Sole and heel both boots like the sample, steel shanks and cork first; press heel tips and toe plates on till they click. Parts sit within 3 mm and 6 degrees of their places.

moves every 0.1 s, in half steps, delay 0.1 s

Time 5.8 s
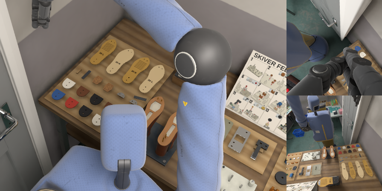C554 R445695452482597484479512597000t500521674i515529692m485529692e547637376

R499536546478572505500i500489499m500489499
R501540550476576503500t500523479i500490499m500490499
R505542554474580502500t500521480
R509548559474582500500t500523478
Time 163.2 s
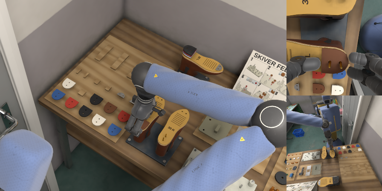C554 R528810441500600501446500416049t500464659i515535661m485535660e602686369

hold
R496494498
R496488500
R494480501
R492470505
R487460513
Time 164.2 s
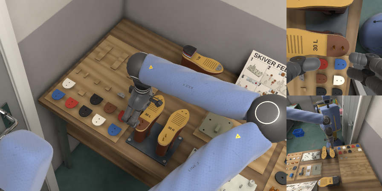C554 R523800447500600501446500416048t500464659i515535660m485534660e594679373

R455532552e467514568
R453548553e467522575
R451558554
R449560555
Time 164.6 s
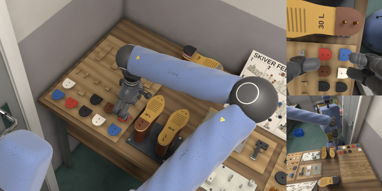C554 R513808459500600500446500416048t500464659i515535660m485534660e585683389

R450562552
R452560551e460538572
R453558550e460536568
R459552547
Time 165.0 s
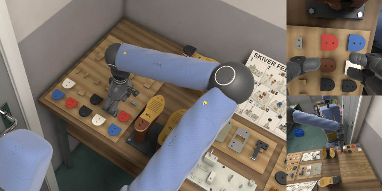C554 R504821469500600500446500416049t500464659i515535660m485534660e578689402

R467542537
R474532526
R483520518
R487510510
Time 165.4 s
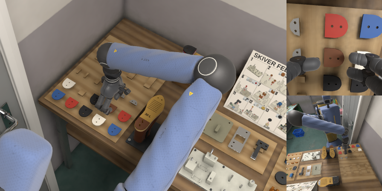C554 R496831478500600500446500416049t500464659i515535660m485534660e571695413

R493502504
hold
hold
hold
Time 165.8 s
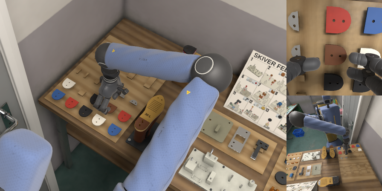C554 R495833479500600500446500416049t500464659i515535660m485534660e569697415

R496504498499500498500
R496510498
R496520498
R498526497
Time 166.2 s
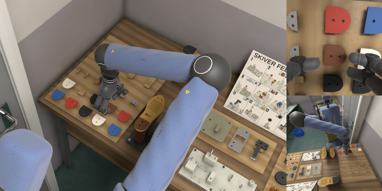C554 R495834479500600500446500416049t500464659i515535660m485534660e569697416

R498528497e496516512
R496524498e493514511
R497514499e496514509
R497506499e501510506
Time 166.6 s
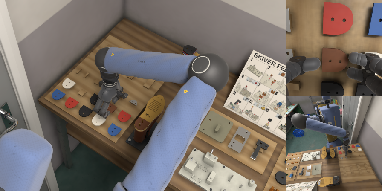C554 R495840479500600500446500416049t500464659i515535660m485534660e568700418

Re500506504
hold
hold
Rt500505500i500495500m500495500
R499498498
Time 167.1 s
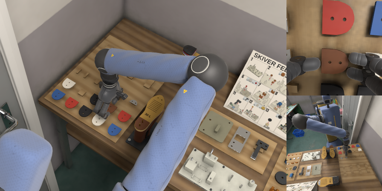C554 R495841479500600500446500416048t500464659i515535660m485534660e568701419

Ri500495500m500495500
Rt500503500i500495500m500499500
Rt500503499i500499500
Rt500506497i500497498m500496498
Rt500509496i500494497m500494497
Rt500509496m500493497
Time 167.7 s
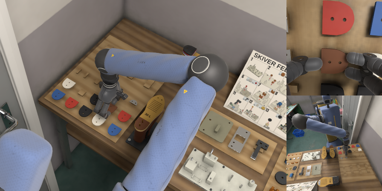C554 R495841479500600500446500416041t500467659i515531660m485531660e568701419

R497494499
R497486499
R499472498
R500458496
R505442492
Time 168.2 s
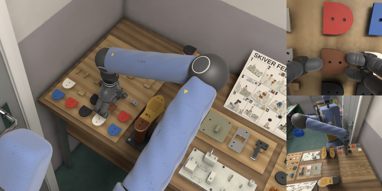C554 R495839479500600500446500416041t500467659i515531660m485531660e569699417

R510426486
R520420478e516456454
R529420468
R540422459
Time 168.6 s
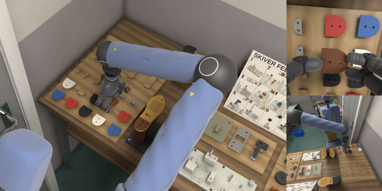C554 R497824476500600501446501416041t500467659i515531660m485531660e572691409

R548430452
R553440446e546472427
R560446441e547474421
R564454437e554484420
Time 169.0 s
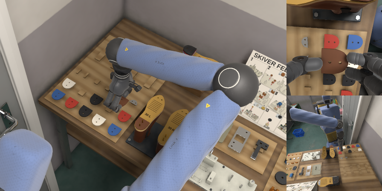C554 R510808465500600501446501416041t500467659i515531660m485531660e584681388

R565464434e556494420
R567476433e556500420
R568484432e556506420
R570492431e557514417
